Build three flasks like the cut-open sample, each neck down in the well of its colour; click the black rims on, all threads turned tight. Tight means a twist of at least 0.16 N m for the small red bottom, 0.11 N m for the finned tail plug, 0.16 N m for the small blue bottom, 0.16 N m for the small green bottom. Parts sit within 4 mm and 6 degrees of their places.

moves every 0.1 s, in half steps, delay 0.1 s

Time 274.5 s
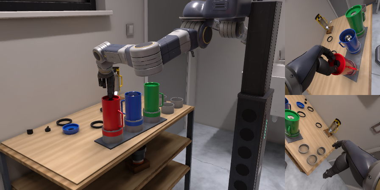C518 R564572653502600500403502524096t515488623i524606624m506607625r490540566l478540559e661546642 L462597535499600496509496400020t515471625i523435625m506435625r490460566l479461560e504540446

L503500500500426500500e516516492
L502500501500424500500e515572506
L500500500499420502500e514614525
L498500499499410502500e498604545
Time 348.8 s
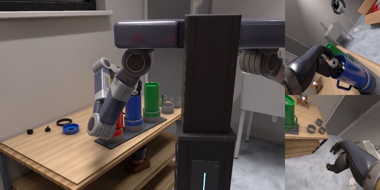C518 R600590572500600500478500597044t515517624i524576625m506576625r490540566l478539559e660579507 L488605567519592533419534452034t514477624i524428625m506428625r490460565l479460559e459613480

Lt501493498i500506499m500505499r500500497
Lm500504499r500500497l500500498
Lt501492498i499506499m500505499l500500498
Lt501489498i499507499r500500497l500500498
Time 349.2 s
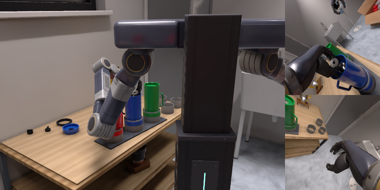C518 R600590572500600500478500597044t515517624i524576625m506576625r490540566l478539559e660579507 L488605567519592533419534452032t515476624i524429625m506429625r490460561l479460556e459613480

L500494497t501488498m500506498l500499498
L499488494r500499497l500499498
L499480494t501493499i499505499m500504499l500499498
L499478494i499504499r500499498l500499498
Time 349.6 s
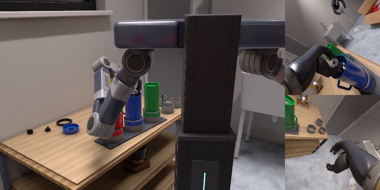C518 R600590572500600500478500597044t515517624i524576625m506576625r490540566l478539559e660579507 L488603567519592533419534452032t515476624i524430625m506429625r490460559l478459553e458612481

L497484493492500504500t501492498r500499498
L497490493483500507500l500499499
L497494493476500510500
L499496492472500512500t500492499r500498499
